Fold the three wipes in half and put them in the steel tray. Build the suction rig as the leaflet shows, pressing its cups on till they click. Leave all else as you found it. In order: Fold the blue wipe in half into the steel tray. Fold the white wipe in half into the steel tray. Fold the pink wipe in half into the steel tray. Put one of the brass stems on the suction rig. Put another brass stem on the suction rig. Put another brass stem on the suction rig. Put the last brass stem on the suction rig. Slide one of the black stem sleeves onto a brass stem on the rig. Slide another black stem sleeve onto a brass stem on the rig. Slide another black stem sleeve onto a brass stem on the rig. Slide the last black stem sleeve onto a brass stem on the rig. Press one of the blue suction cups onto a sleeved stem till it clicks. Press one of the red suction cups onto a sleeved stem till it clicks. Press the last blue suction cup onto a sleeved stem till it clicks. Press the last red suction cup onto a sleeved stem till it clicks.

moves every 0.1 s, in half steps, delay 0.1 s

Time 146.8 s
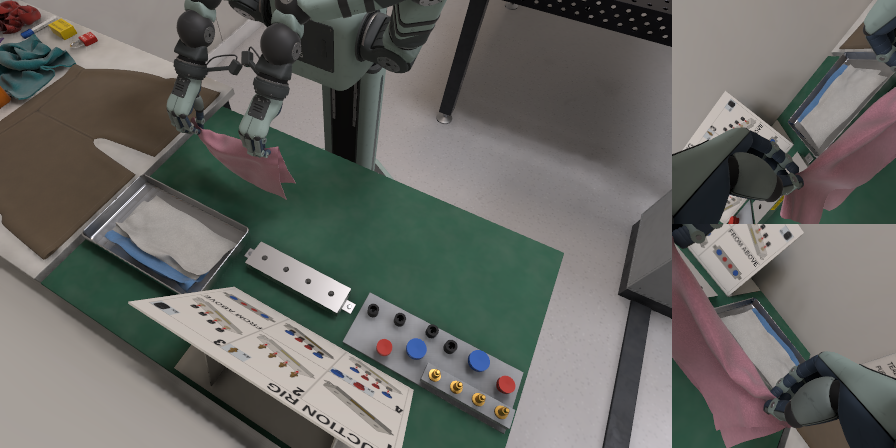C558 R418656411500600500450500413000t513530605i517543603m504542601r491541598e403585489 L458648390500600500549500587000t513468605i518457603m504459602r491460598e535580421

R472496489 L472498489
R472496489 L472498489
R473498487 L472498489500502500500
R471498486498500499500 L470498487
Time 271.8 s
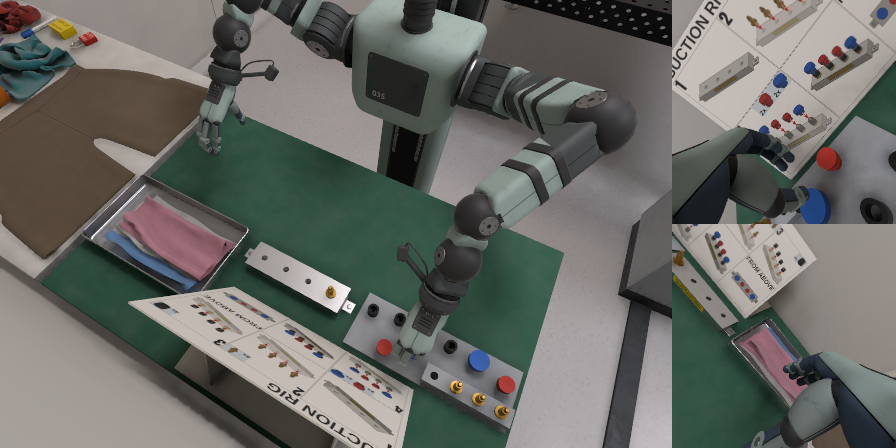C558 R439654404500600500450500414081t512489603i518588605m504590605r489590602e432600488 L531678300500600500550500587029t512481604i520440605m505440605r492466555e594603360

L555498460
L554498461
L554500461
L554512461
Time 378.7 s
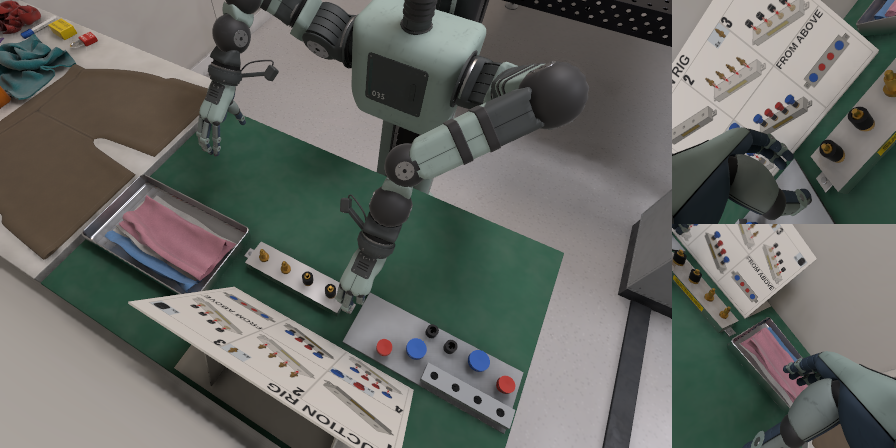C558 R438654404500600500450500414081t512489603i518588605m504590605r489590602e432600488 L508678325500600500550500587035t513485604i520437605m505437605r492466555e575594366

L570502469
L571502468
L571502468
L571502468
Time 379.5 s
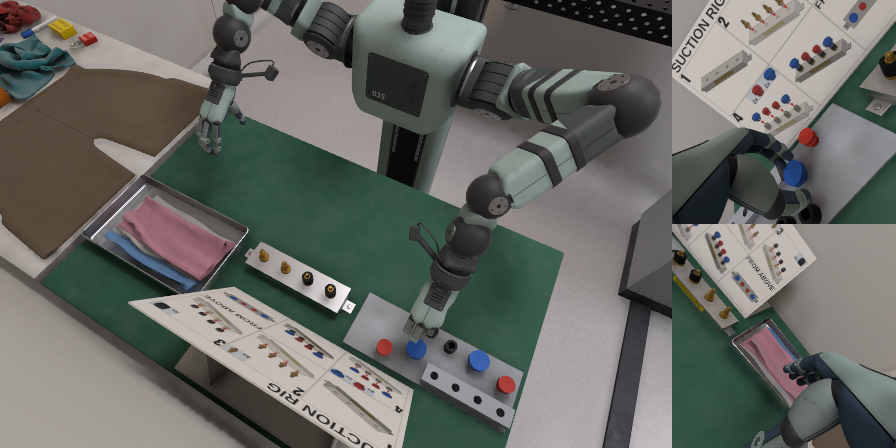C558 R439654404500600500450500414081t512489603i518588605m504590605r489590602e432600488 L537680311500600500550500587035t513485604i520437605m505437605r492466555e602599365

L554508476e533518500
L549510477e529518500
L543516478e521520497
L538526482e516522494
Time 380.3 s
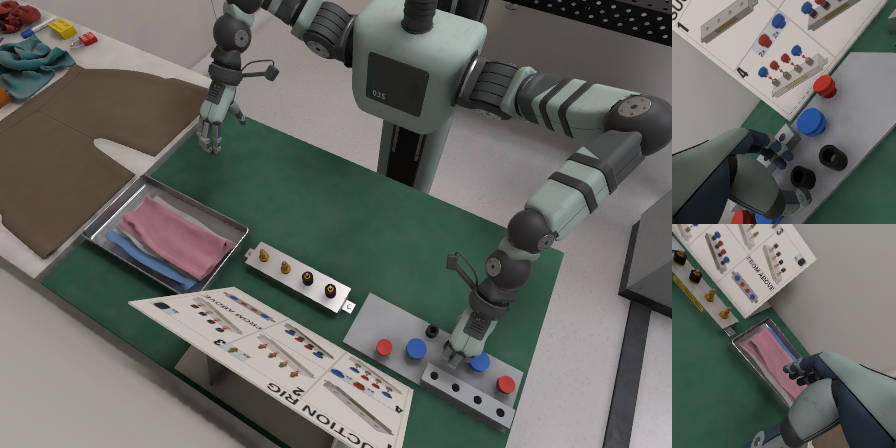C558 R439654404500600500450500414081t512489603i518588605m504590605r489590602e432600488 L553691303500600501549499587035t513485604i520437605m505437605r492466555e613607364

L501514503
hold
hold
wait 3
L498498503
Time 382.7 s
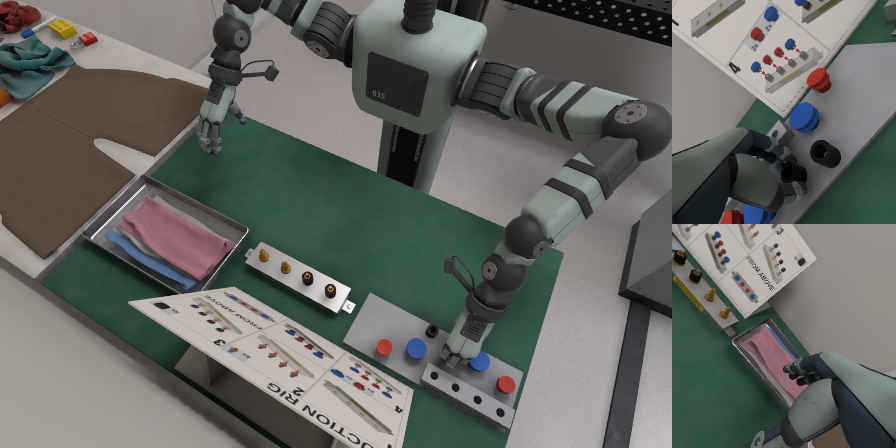C558 R439654404500600500450500414081t512489603i518588605m504590605r489590602e432600488 L553694303500600500550500587017t513476605i520445605m505447605r492466555e612609362

Lt500491498i499505499m500501499
Lt501486497i499506499m500502499r500500497
Lt501490498i499504499
Lt501490497i499505498m500504498
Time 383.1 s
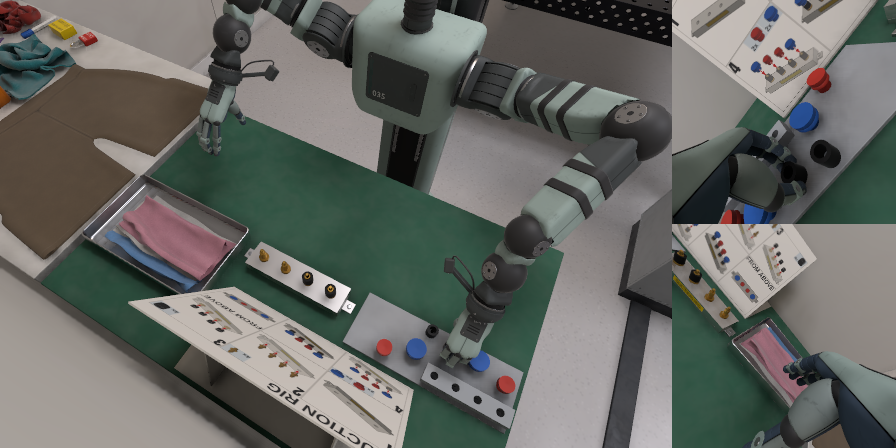C558 R439654404500600500450500414081t512489603i518588605m504590605r489590602e432600488 L553694303500600500550500587016t512475604i520446605m505447605r492466555e612609362

Lt501490497i499507498m499505498r500500498
Lt502489497m499506498r500500498
Lt502488496r500500498
Li499507498m500505498r500500498
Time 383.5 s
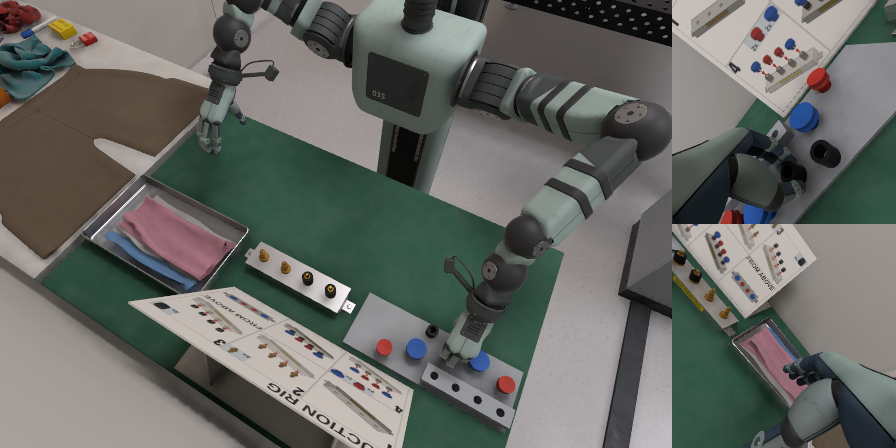C558 R439654404500600500450500414081t512489603i518588605m504590605r489590602e432600488 L553694303500600500550500587015t512474604i520446605m505448605r492466551e612609362

Lr500500498
Li499508498r500500498
L501494503t501487496
L501482503m500505498r499499498
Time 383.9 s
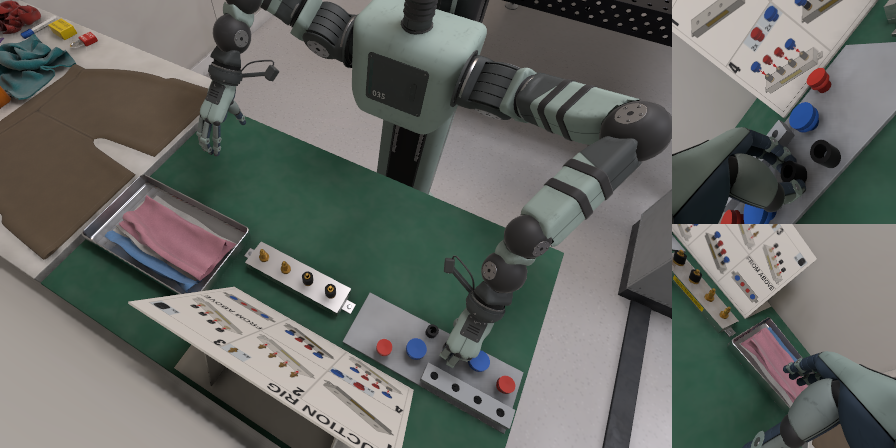C558 R439654404500600500450500414081t512489603i518588605m504590605r489590602e432600488 L553694303500600500550500587015t513474604i520446605m505448605r492466549e612609362

L498468503
L487450508t502486496
L476444515r500499499
L464454522i499508497m500506497
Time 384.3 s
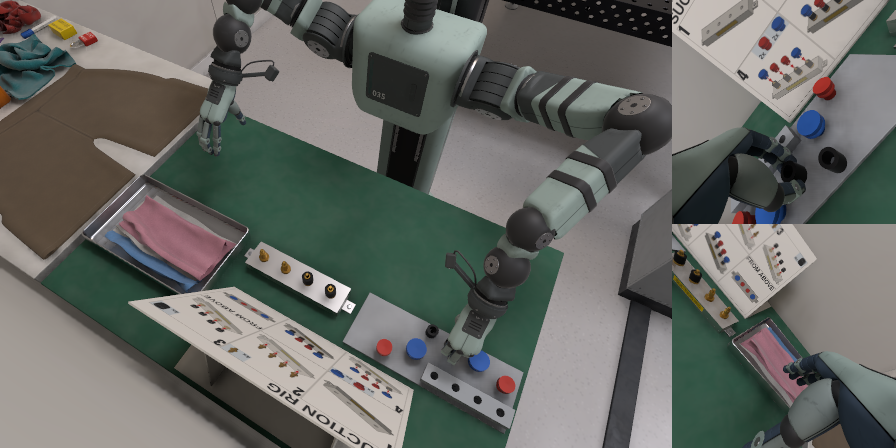C558 R439654404500600500450500414081t512489603i518588605m504590605r489590602e432600488 L552687304500600500550500587014t513474604i520446605m505448605r491465547e612606364

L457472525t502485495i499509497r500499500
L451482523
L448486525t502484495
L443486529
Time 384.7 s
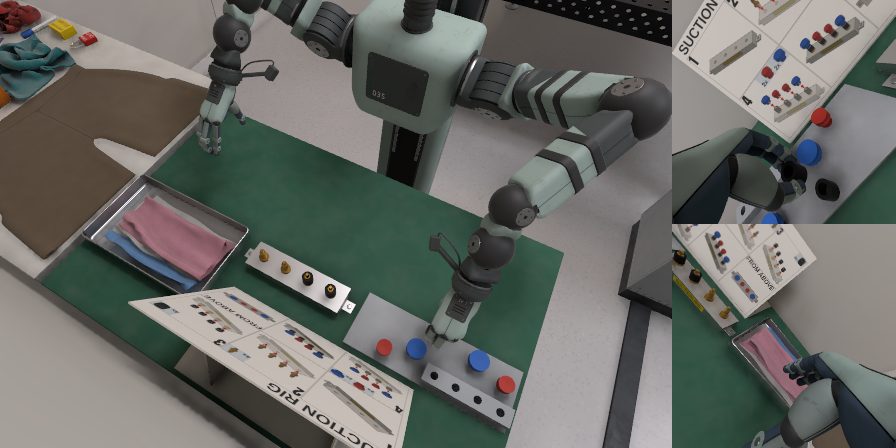C558 R439654404500600500450500414081t512489603i518588605m504590605r489590602e432600488 L543680308501600500550500587014t513474604i520446605m506448604r491464547e607600365

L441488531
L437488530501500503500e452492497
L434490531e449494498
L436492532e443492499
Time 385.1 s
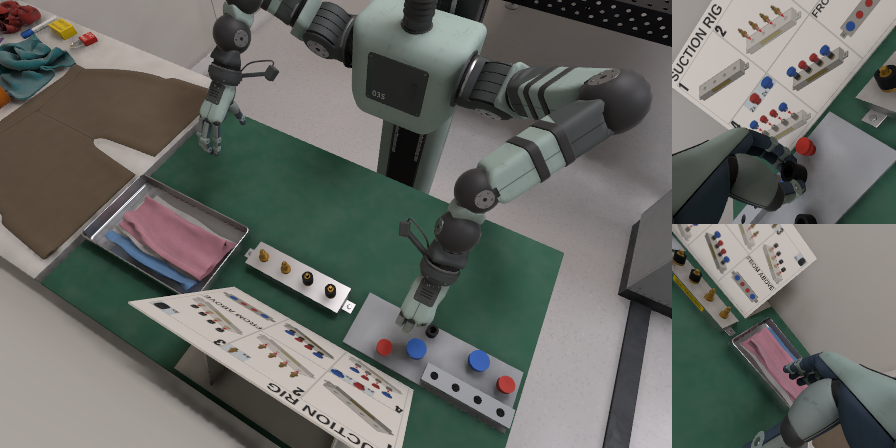C558 R439654404500600500450500414081t512489603i518588605m504590605r489590602e432600488 L530678314500600500550500587014t513474604i520446605m506448604r491464547e597597365

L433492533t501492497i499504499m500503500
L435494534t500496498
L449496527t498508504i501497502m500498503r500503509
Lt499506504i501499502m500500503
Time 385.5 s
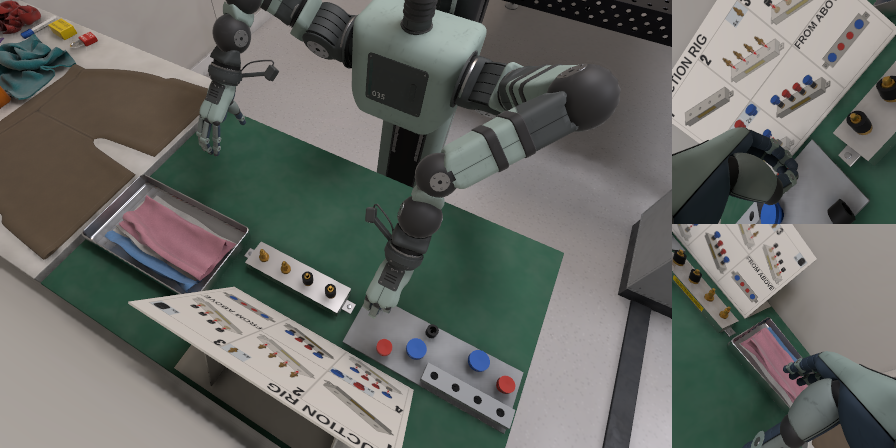C558 R439654404500600500450500414081t512489603i518588605m504590605r489590602e432600488 L515677321500600500550500587000t514461601i519453603m505454603r491464547e584594365

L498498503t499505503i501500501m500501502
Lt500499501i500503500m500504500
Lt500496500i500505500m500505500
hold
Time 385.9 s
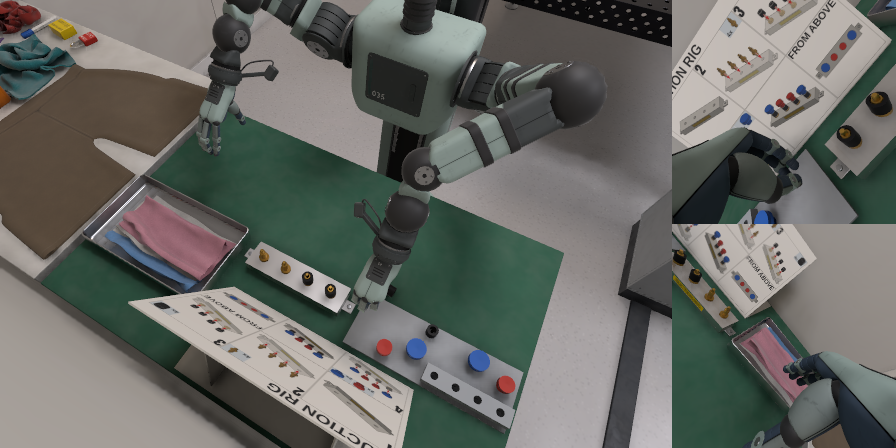C558 R439654404500600500450500414081t512489603i518588605m504590605r489590602e432600488 L512676322500600500550500587000t513466604i520452605m505455605r491467556e581594366

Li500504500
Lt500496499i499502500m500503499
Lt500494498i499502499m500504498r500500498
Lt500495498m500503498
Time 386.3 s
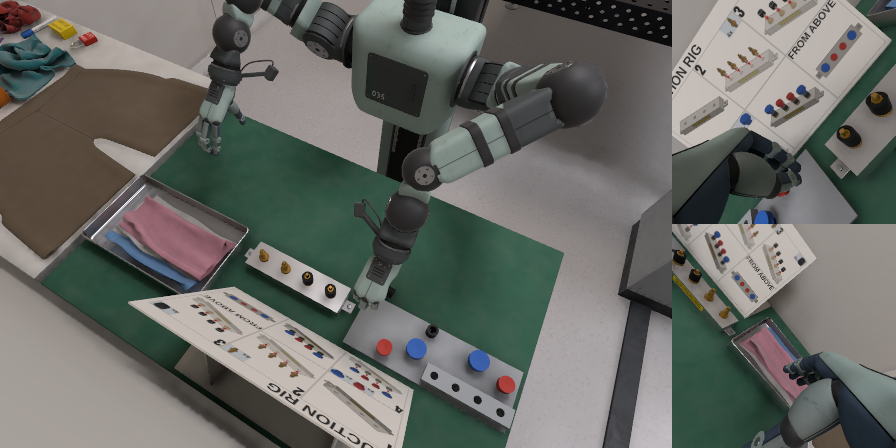C558 R438654404500600500450500414081t512489603i518588605m504590605r489590602e432600488 L512676322500600500550500587000t513464605i520456606m506457606r491467556e581594366

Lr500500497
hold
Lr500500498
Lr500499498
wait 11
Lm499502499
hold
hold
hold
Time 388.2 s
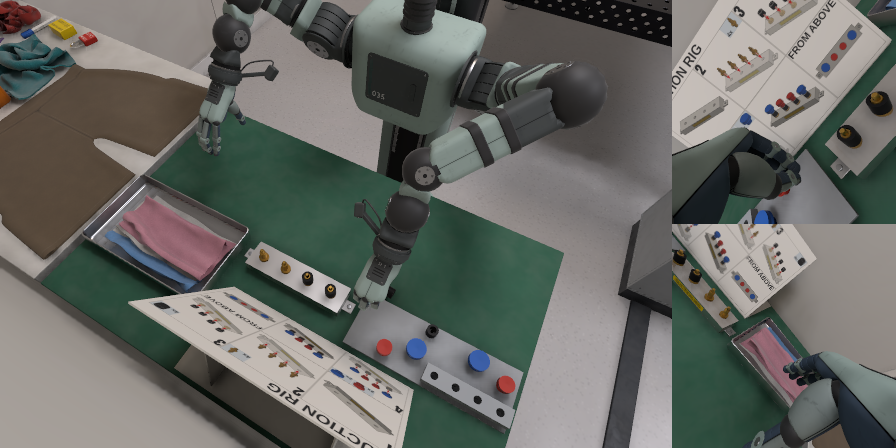C558 R438654404500600500450500414081t512489603i518588605m504590605r489590602e432600488 L512676322500600500550500587000t513464604i520456605m505458605r491466551e581594366

Lm500503499
hold
hold
hold
hold
hold
hold
hold
hold
hold
hold
hold
hold
hold
hold
hold
hold
hold
hold
Lm499502499
hold
hold
Lm500503499
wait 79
L507500504501500506500t500497499i500501500m500501499
L513500506502502511500t500504501i501495501m501494500r500500501
L522500507505502518500t500514501i501487501m501486500r500501503
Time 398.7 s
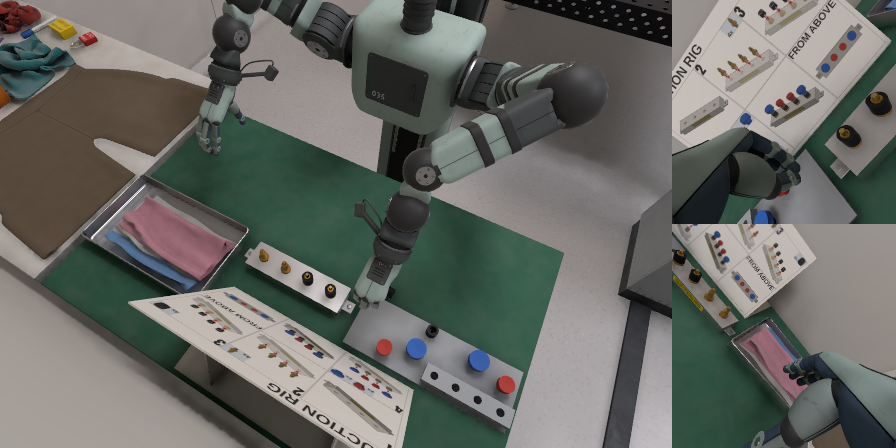C558 R438654404500600500450500414081t512489603i518588605m504590605r489590602e432600488 L512676323498600501550500587000t513464604i520456605m505458606r491466551e583594366

L527502510507502522500t500519500i500484500m500482500r500501504
L526502512508504524500i500487500m500485500
L524504511508506524500
L524508511508504524500
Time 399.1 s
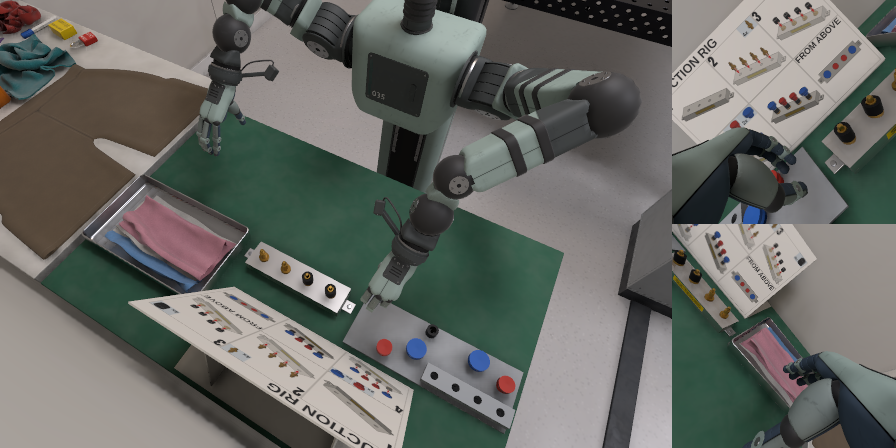C558 R439654404500600500450500414081t512489603i518588605m504590605r489590602e432600488 L516677325483598505551504586025t513479605i520442606m505442606r491467555e596598364

L523510513509504523500
L523510513509504523500
L521510511506506523500
L521512511506506523500
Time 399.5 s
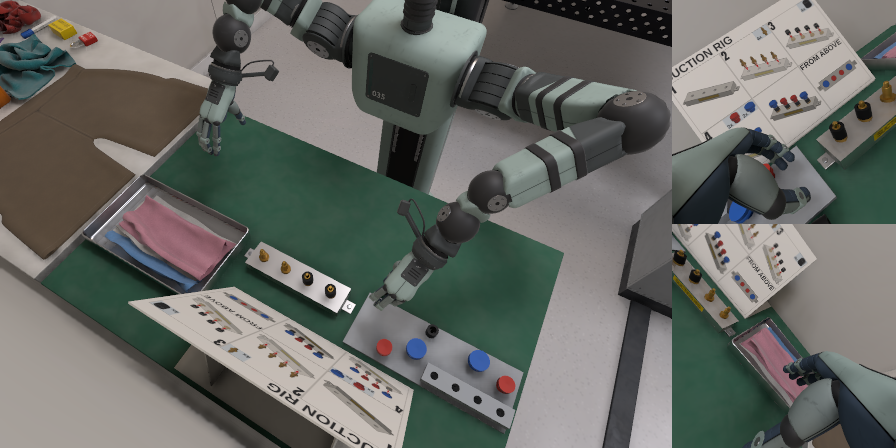C558 R439654404500600500450500414081t512489603i518588605m504590605r489590602e432600488 L520679327466593512553508585032t513483604i520439606m505438606r491467555e611606363

L518516512508506524500
L518524512509506523500
L517530511507506522500
L515530510506506520500
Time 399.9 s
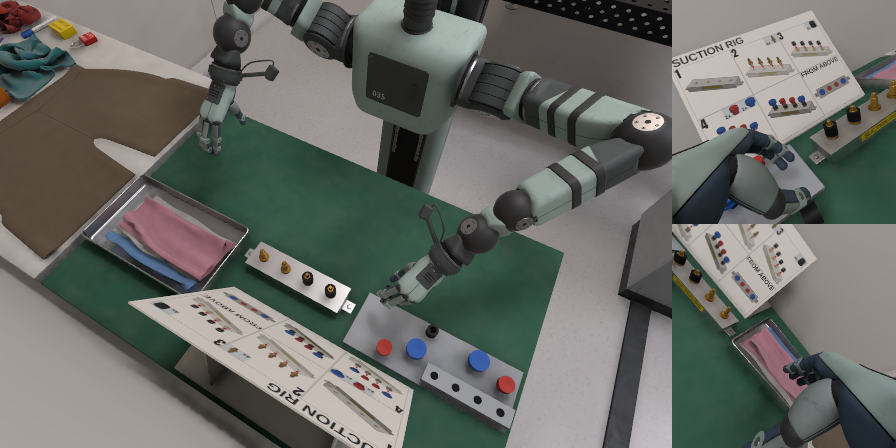C558 R439654404500600500450500414081t512489603i518588605m504590605r489590602e432600488 L524682330451585519555513583032t513483604i520439606m505438606r491467555e622617364

L513528509505506518500
L509522508505504515500
L506516506503502509500
L504508505501502506500
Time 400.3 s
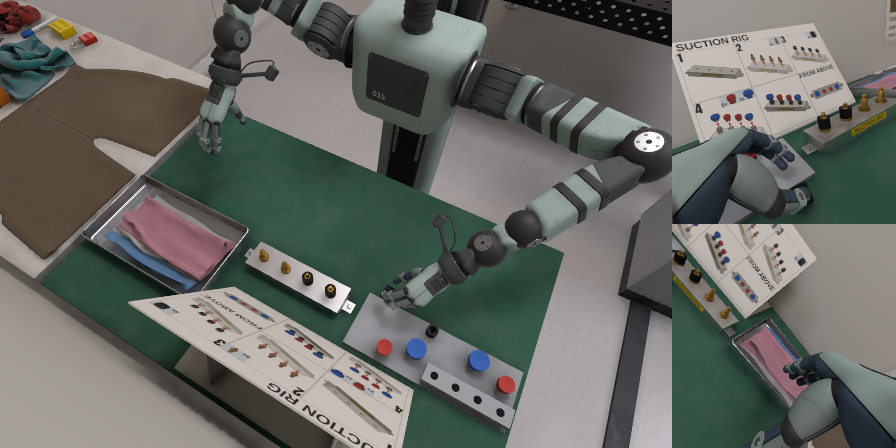C558 R439654404500600500450500414081t512489603i518588605m504590605r489590602e432600488 L526688332441577524556517581032t513483604i520439606m505438606r491467555e628626365

hold
L501498503500500500500
hold
hold
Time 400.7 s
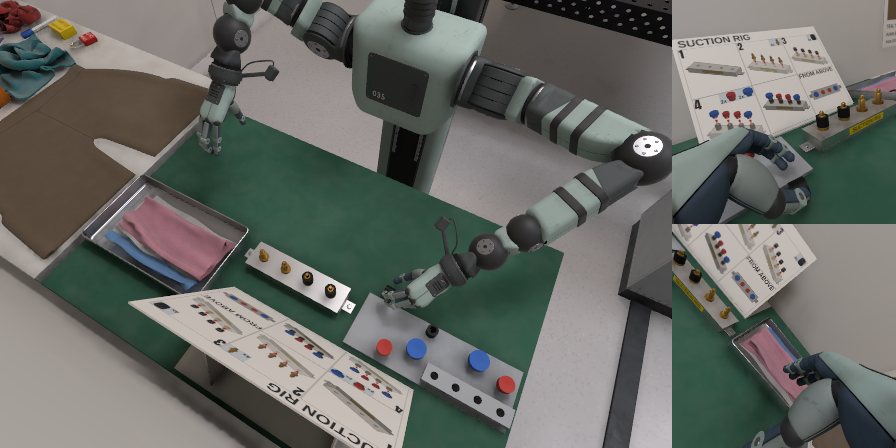C558 R439654404500600500450500414081t512489603i518588605m504590605r489590602e432600488 L526689332439575525556518581032t513483604i520439606m505438606r491467555e628627365

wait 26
L499500502
L499504502
L498506503
L498508503
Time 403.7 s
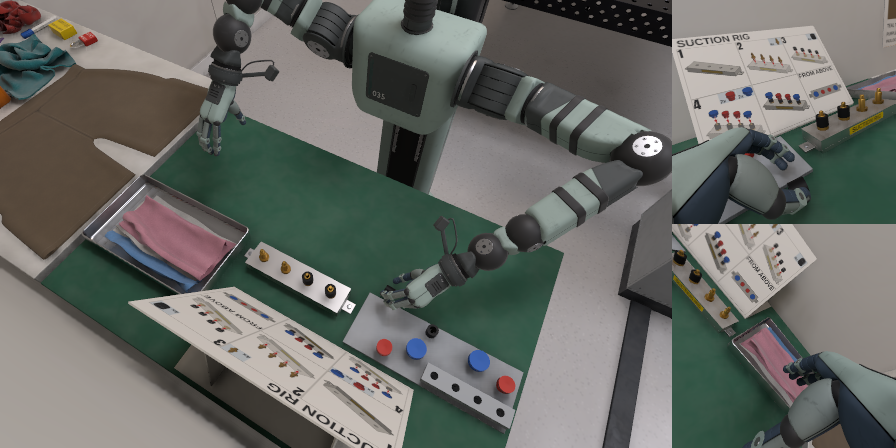C558 R439654404500600500450500414081t512489603i518588605m504590605r489590602e432600488 L526689332439575525556518581032t513483604i520439606m505438606r491467555e628627365

L499508504501500498500
L501508503
L501508503
L501508503
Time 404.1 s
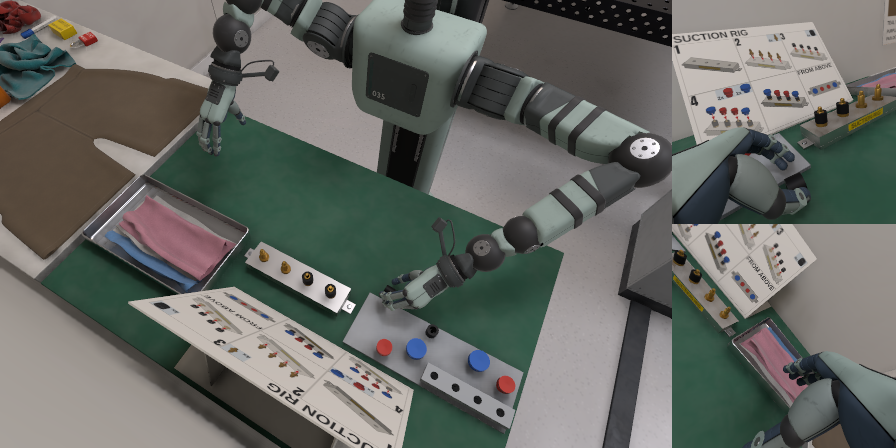C558 R439654404500600500450500414081t512489603i518588605m504590605r489590602e432600488 L526691333440576526556517581032t513483604i520439606m505438606r491467555e627627364

L502506501
L502508501
L501508503
L499506502
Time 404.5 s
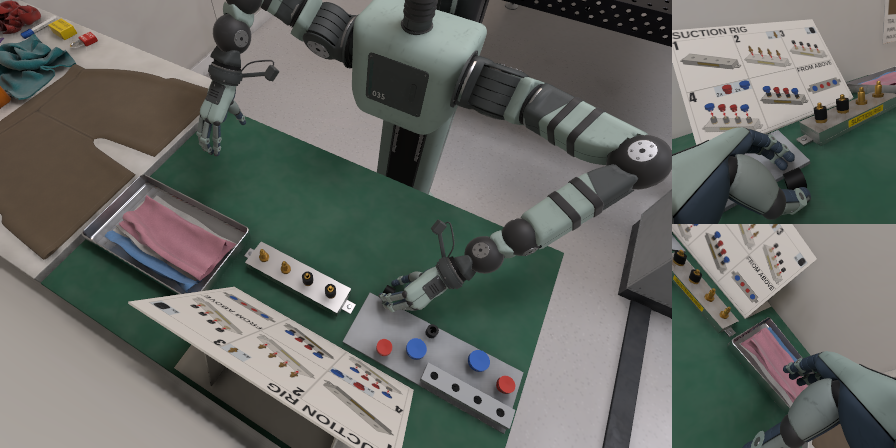C558 R439654404500600500450500414081t512489603i518588605m504590605r489590602e432600488 L526693333440576526556517581032t513483604i520439606m505438606r491467555e626628364

L499504502
L501498503
hold
hold
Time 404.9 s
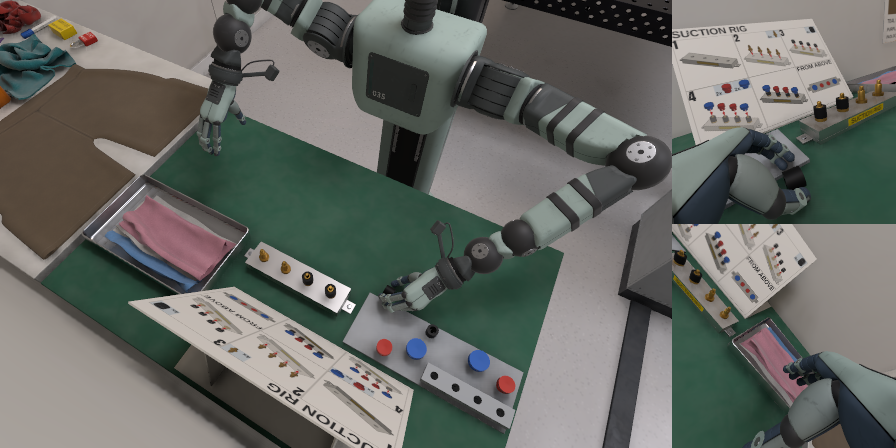C558 R439654404500600500450500414081t512489603i518588605m504590605r489590602e432600488 L526694333440576526556517581032t513483604i520439606m506439605r491467555e626628363

hold
hold
hold
Lm499499500
hold
hold
hold
hold
hold
hold
Lm501500500
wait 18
L502498501t500498500i500503499m500502500
L503498502t500499500m499500500
L504496505t500494499i499505499m499503499
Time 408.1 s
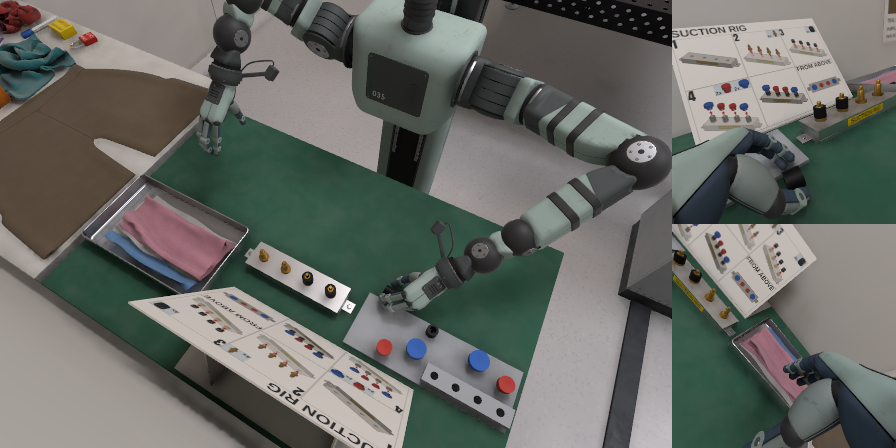C558 R439654404500600500450500414081t512489603i518588605m504590605r489590602e432600488 L526694333440576526556517581032t513483604i520439606m506438605r491467555e626628364

L504498505t500499500i500501500m500502500
L504500505i500499500m500501500
Lt500494500i500502500m500503500r500500499
L501500503501500498500t500500501i500500501m500501500r501500500
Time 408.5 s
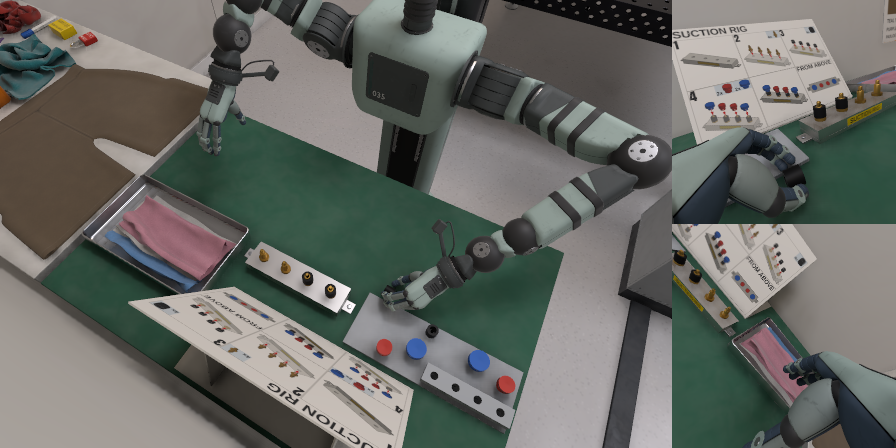C558 R439654404500600500450500414081t512489603i518588605m504590605r489590602e432600488 L526693333440576526556517581026t513480604i520442605m505441605r491467555e627628364

L502502501504500498500t500498500i500501500m500501500
L500502500504500498500t500502500i500499500r500500501
L499500502504500498500
L501500503504500498500m500500501
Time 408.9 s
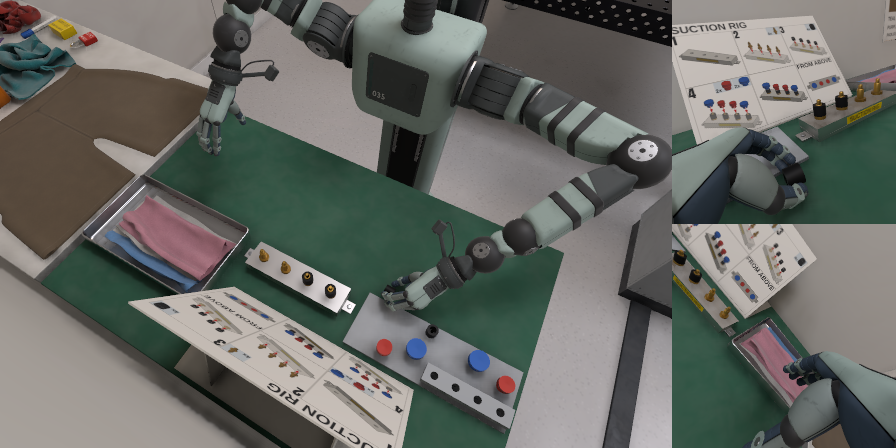C558 R439654404500600500450500414081t512489603i518588605m504590605r489590602e432600488 L526694333441576527556515581023t513478604i520443605m505442605r492467555e627628364

hold
L502502501501500498500
hold
L501498503500500500500
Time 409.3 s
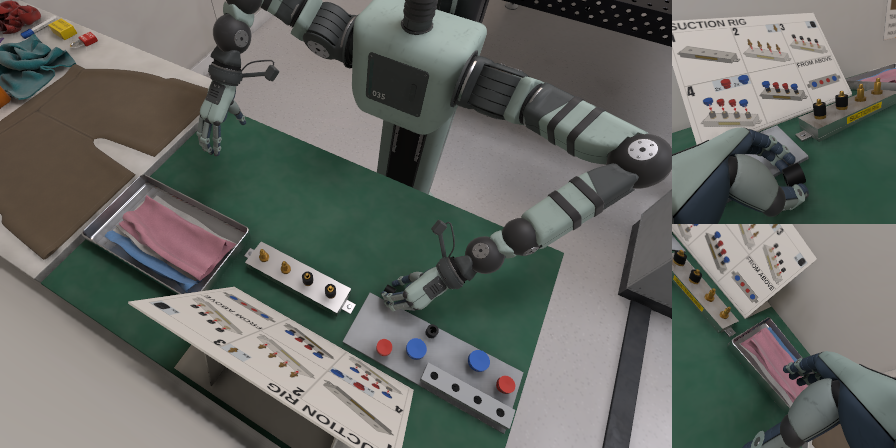C558 R439654404500600500450500414081t512489603i518588605m504590605r489590602e432600488 L526694333442576529556513582024t513479604i520442605m505442605r491467556e626627364

hold
hold
hold
hold
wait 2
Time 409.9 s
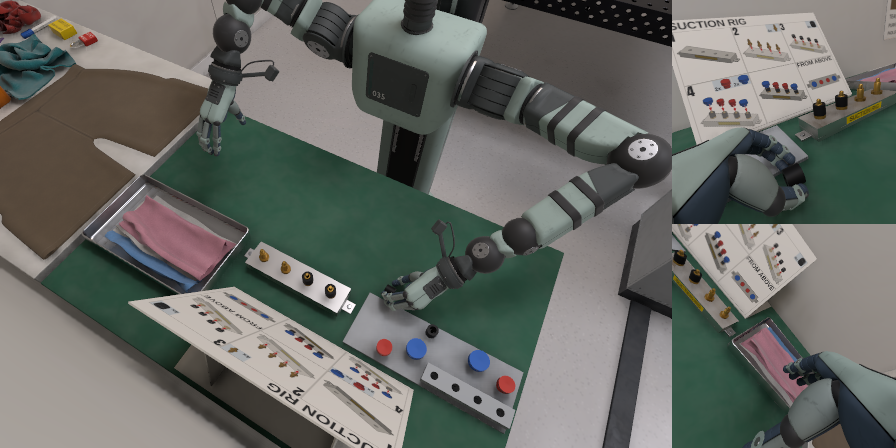C558 R439654404500600500450500414081t512489603i518588605m504590605r489590602e432600488 L526694333442576529556512582024t513479604i520442605m505442605r491467556e626627364

hold
hold
hold
hold
hold
hold
hold
hold
hold
Lm500500499
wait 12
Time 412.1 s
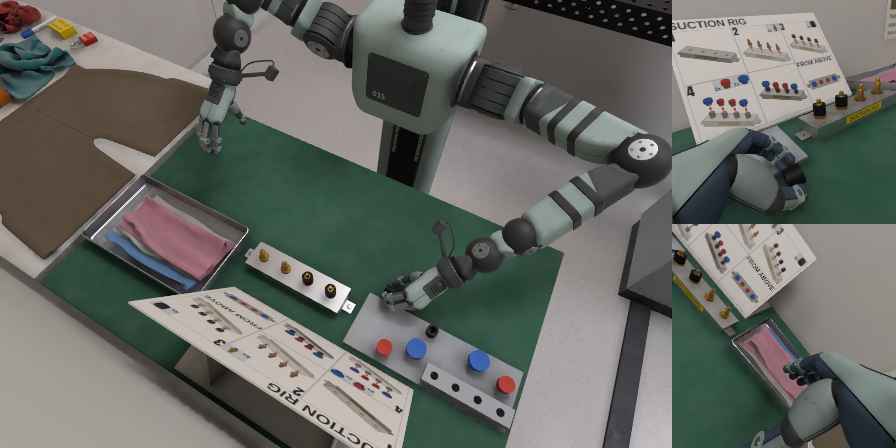C558 R439654404500600500450500414081t512489603i518588605m504590605r489590602e432600488 L526694333442576529556512582024t513479604i520442605m505442605r491467556e626627364

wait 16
Lt500496500i500504500m500504500
hold
Li500504500
Lt500499500i500503500
Lt500495498r500500499
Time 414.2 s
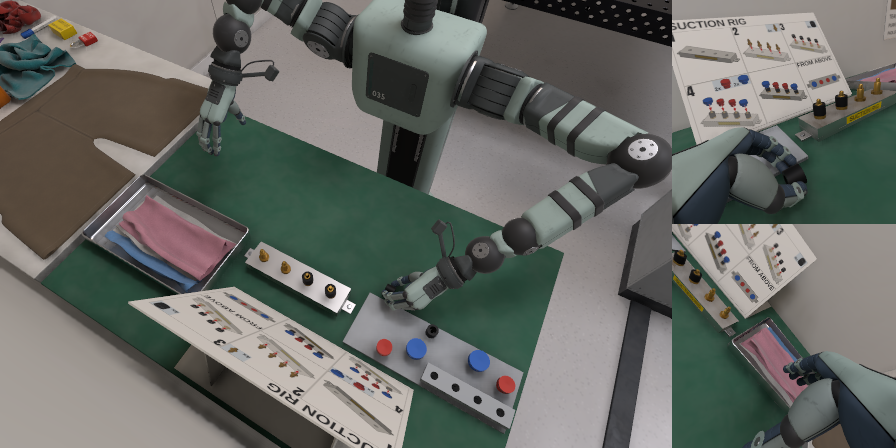C558 R439654404500600500450500414081t512489603i518588605m504590605r489590602e432600488 L526694333442576529556512582019t513477604i520446605m505445605r491467556e626627364

Lt501487496i499505498m500505498r500500498
Lt501481494i498508497m500508497r500500497
hold
L499500502i499508498m499510496r500500498
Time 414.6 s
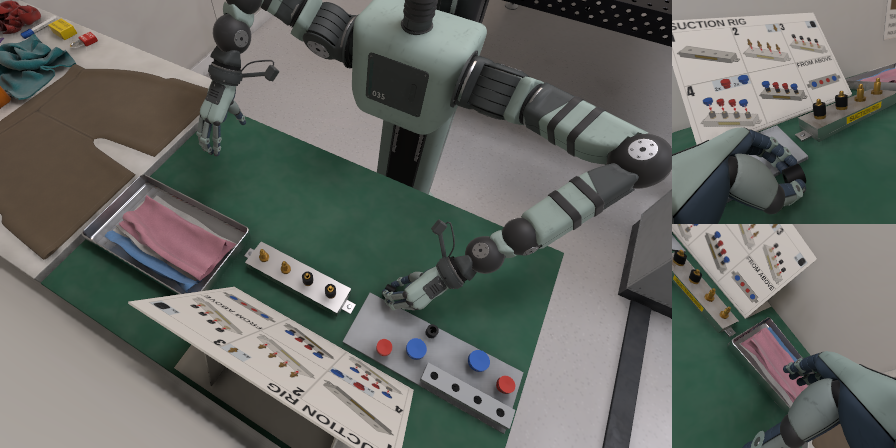C558 R439654404500600500450500414081t512489603i518588605m504590605r489590602e432600488 L526694333442576529556512582015t513474603i520447605m505445605r491467554e626627364

Lr500500498
Lr500500498
Lr500500498
hold
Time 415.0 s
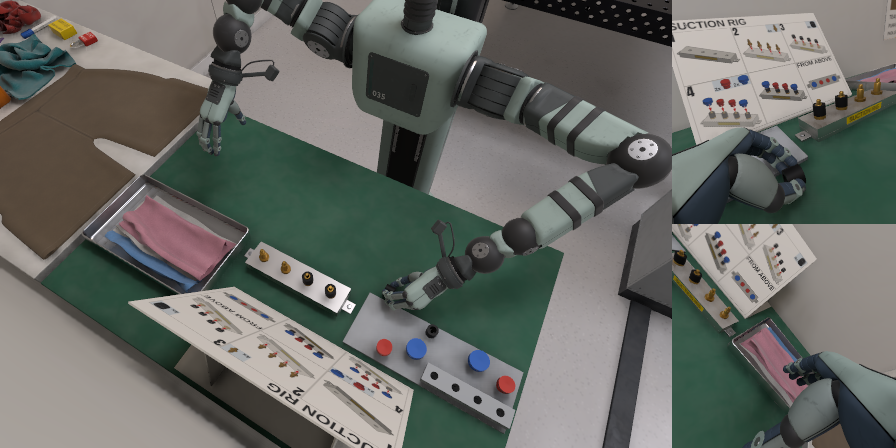C558 R439654404500600500450500414081t512489603i518588605m504590605r489590602e432600488 L526694333441576529556513582015t513474604i520447605m505446605r491466551e626627364

Lr500499498
hold
hold
Lr500499498
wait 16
Lt500484495r500499500
hold
hold
hold
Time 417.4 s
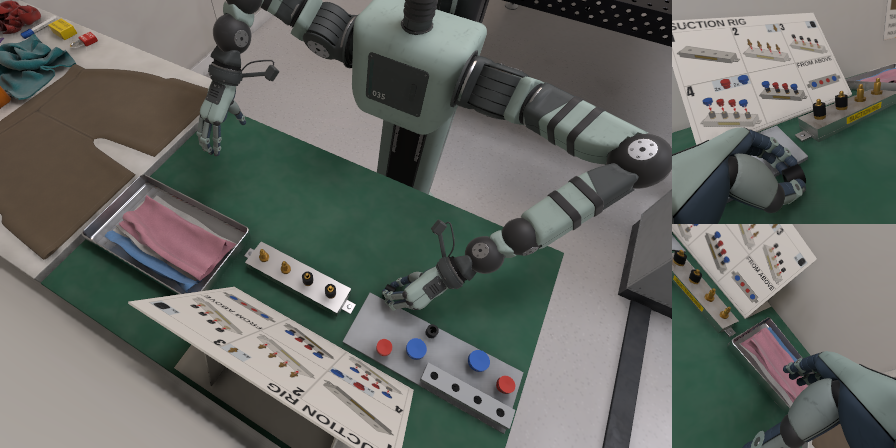C558 R439654404500600500450500414081t512489603i518588605m504590605r489590602e432600488 L526694333441576529556512582015t513474604i520448605m505446605r491464547e626627364

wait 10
L501496503
L501492503
L501488503
L501486503
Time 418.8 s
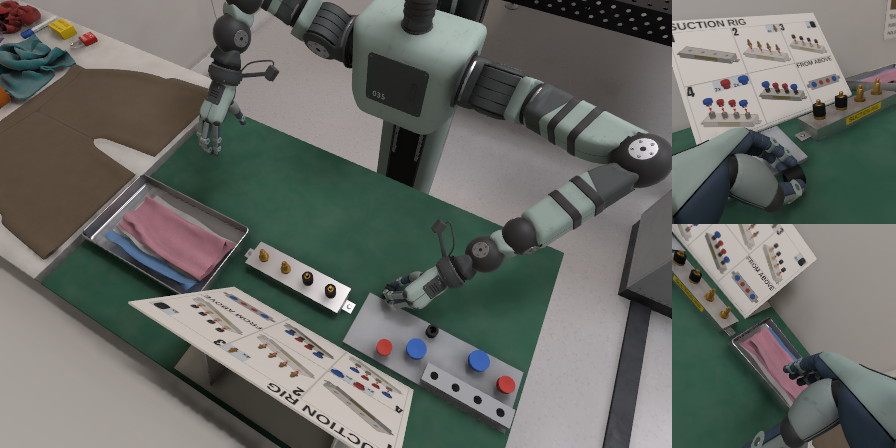C558 R439654404500600500450500414081t512489603i518588605m504590605r489590602e432600488 L526693333442576529556512582014t513474604i520448605m505446605r491464547e626627364

L501488503
L502492501
L502494501t499484495m500510496
hold
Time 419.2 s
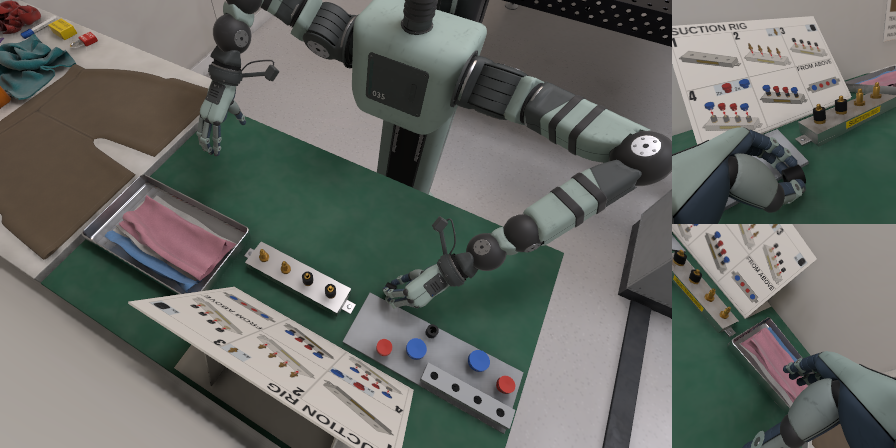C558 R439654404500600500450500414081t512489603i518588605m504590605r489590602e432600488 L526691334442576529556512582014t513474604i520448605m505446605r491464547e627627365

hold
hold
hold
hold
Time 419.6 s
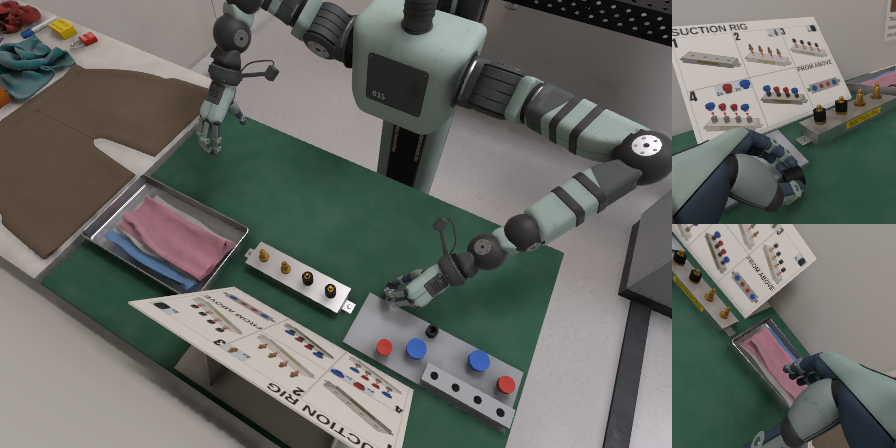C558 R439654404500600500450500414081t512489603i518588605m504590605r489590602e432600488 L526691333442576529556512582014t511474604i520449605m505446605r491464547e627626365

hold
Lt502484494
hold
hold
hold
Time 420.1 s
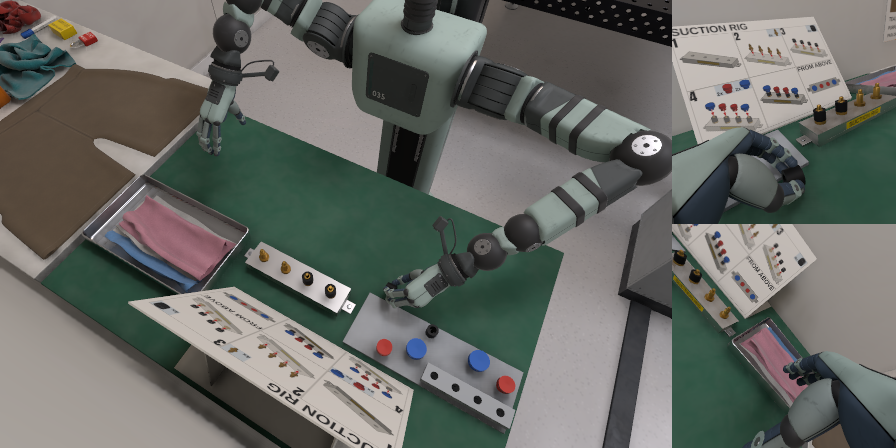C558 R439654404500600500450500414081t512489603i518588605m504590605r489590602e432600488 L526691333442576529556512582014t512474604i520449605m505446605r491464547e627627365

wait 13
Lt502484495m500511495
hold
hold
hold
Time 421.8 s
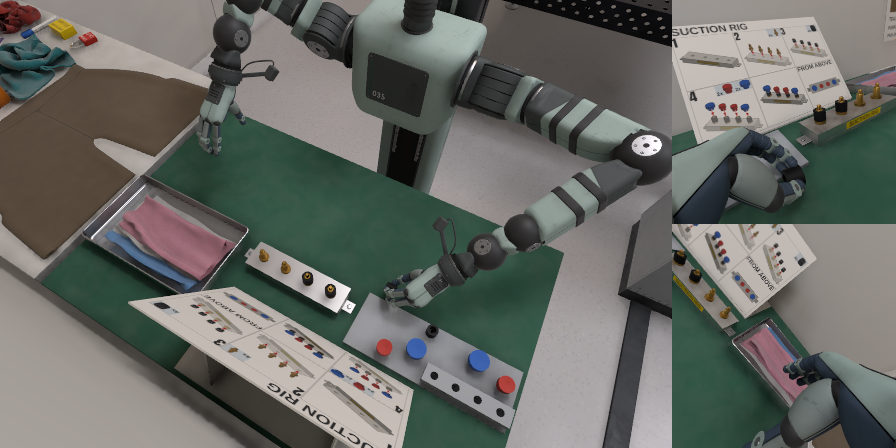C558 R439654404500600500450500414081t512489603i518588605m504590605r489590602e432600488 L526691333442576529556512582014t512474604i520449605m505446605r491464547e627626365

hold
hold
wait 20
L499496504495500492500t501485495i499505498m500509496
L498494506491500485500t501487496i499504499m500508497
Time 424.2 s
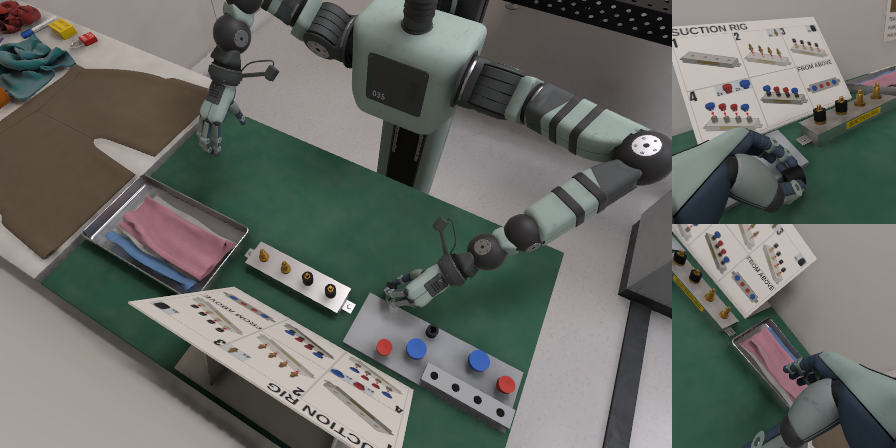C558 R439654404500600500450500414081t512489603i518588605m504590605r489590602e432600488 L527691334442576528556512582014t513474604i520449605m505446605r491464547e627626365

L496492509487500480500t501489497i499503499m500507497
L495492511484500473500t501490497
L495492511482500469500t500491497i499503499
L495492511482500469500i500502499
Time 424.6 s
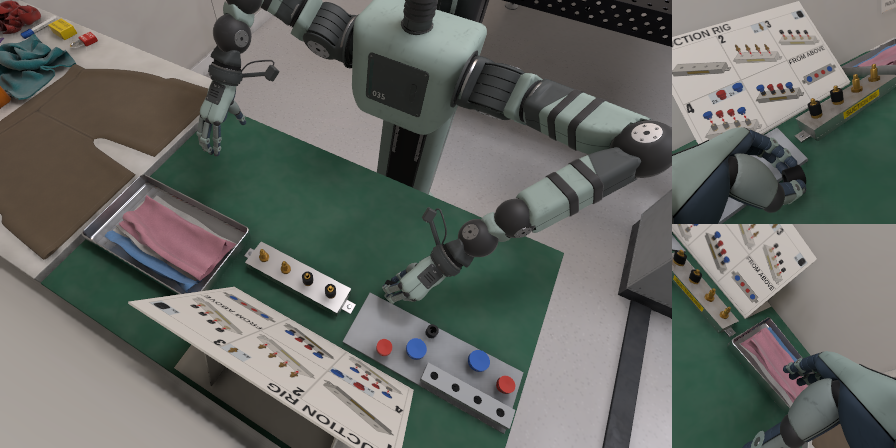C558 R439654404500600500450500414081t512489603i518588605m504590605r489590602e432600488 L526690335457588520558510581015t513474604i519448605m505446605r491464547e623620364

L495494511482500469500t500492497m500506497
L495496511482500469500t500492498
L495496511482500469500m500506498
L494496513482500469500
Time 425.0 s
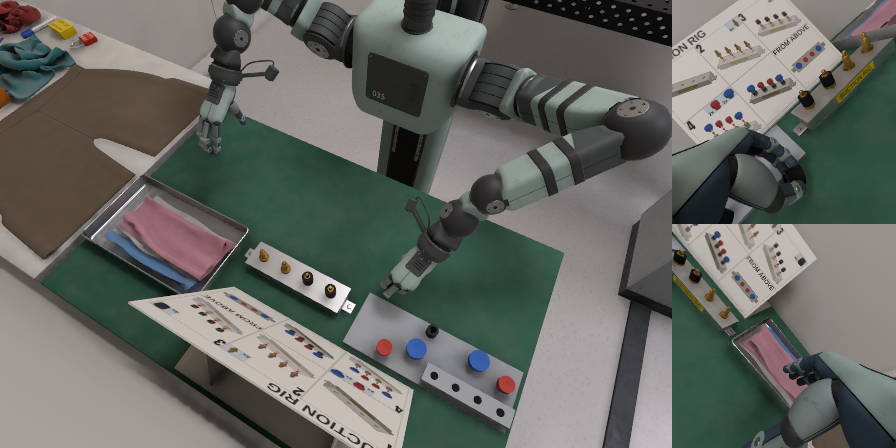C558 R439654404500600500450500414081t512489603i518588605m504590605r489590602e432600488 L526690336479597508561507579015t513475604i520448605m505446604r491464547e612608363

L492496512484498470500i499501500m500505498
L493496510482498469500
L495498511482500469500
L495500511482500469500
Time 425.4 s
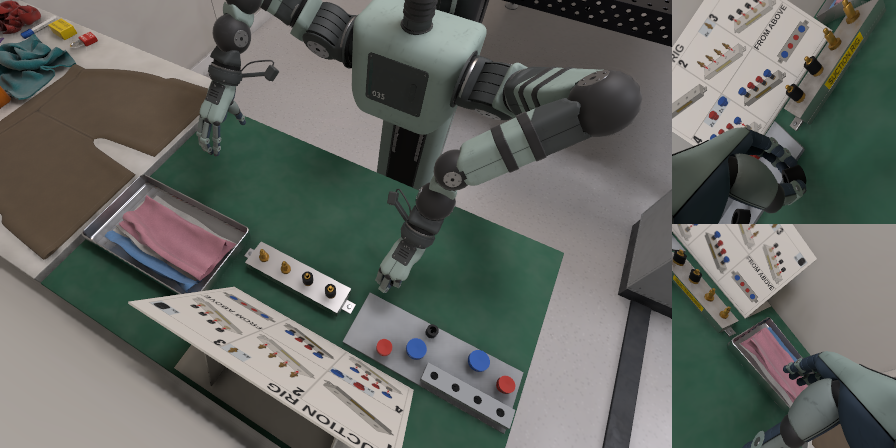C558 R439654404500600500450500414081t512489603i518588605m504590605r489590602e432600488 L525690338502600495561503579016t513475604i519448605m506446604r491464547e594597364

L495502511482500469500e406480520
L493504510484500470500
L495506508484500470500
L496506509482500469500
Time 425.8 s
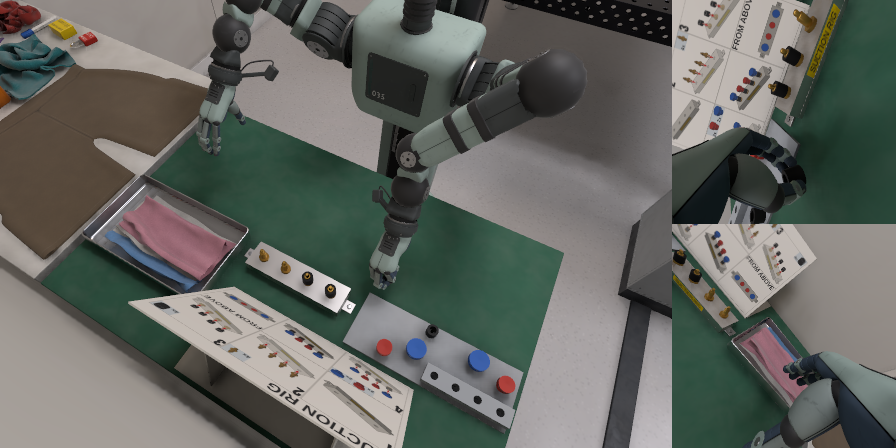C558 R438654404500600500450500414081t512489603i518588605m504590605r489590602e432600488 L525690339525595482562499579016t513475604i519447605m506446604r491464547e574592369

L495506511482500469500
L495508508484500470500
L497508508484498473500
L498508506486498477500
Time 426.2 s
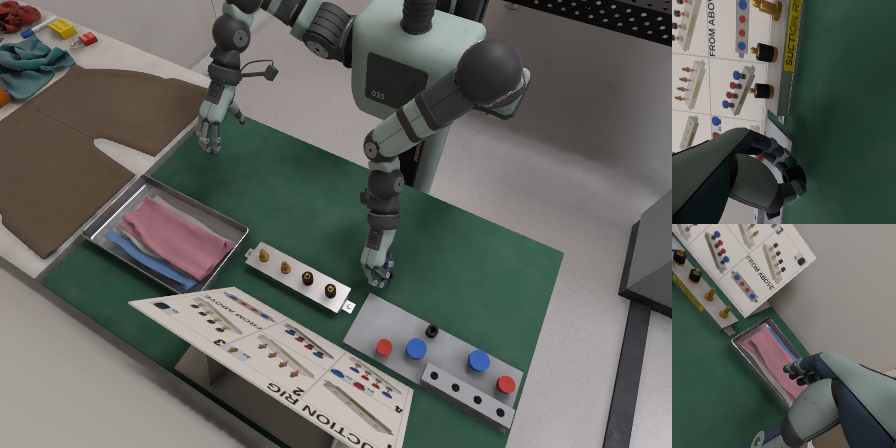C558 R438654404500600500450500414081t512489603i518588605m504590605r489590602e432600488 L524692340545584470561495579016t513475604i519447605m506446604r491464547e554592376

L498506506489500483500
L501504506493500488500
L503500502497500493500
hold
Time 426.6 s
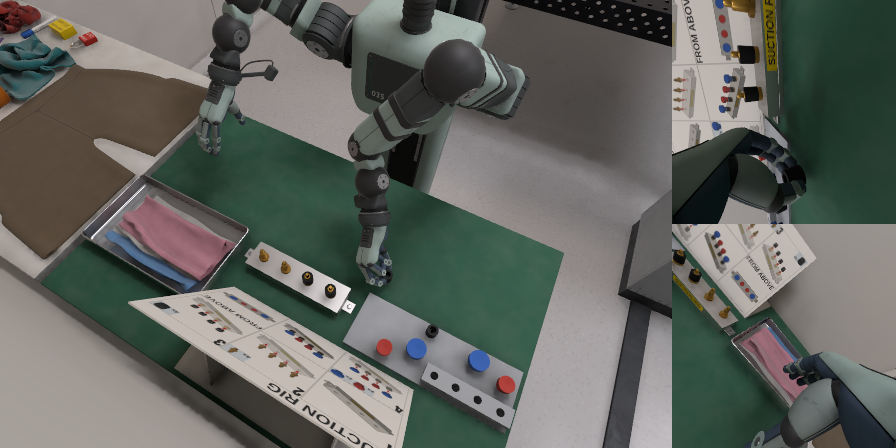C558 R438654404500600500450500414081t512489603i518588605m504590605r489590602e432600488 L524692341555576465560493580016t513475604i519447605m506446604r491464547e543596381

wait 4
L503500499
L506500499
hold
hold
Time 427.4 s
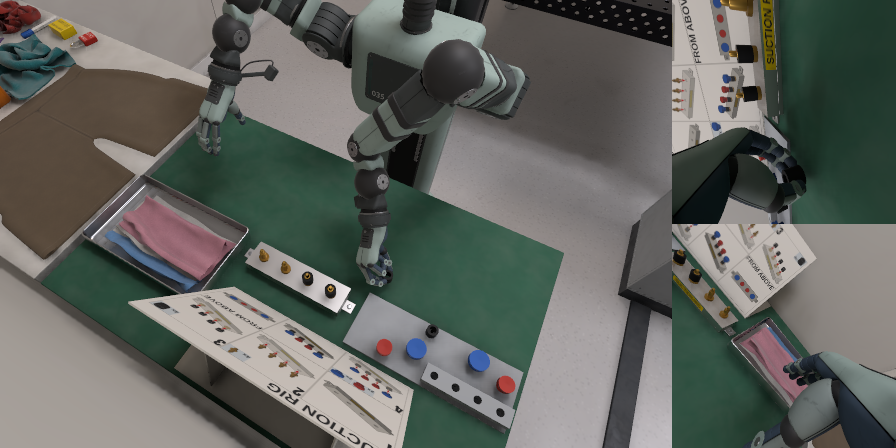C558 R438654404500600500450500414081t512489603i518588605m504590605r489590602e432600488 L524693341555576465560493580016t513475604i519447605m506446604r491464547e543596381

L502500501
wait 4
L502502501
L502506501
L503506499
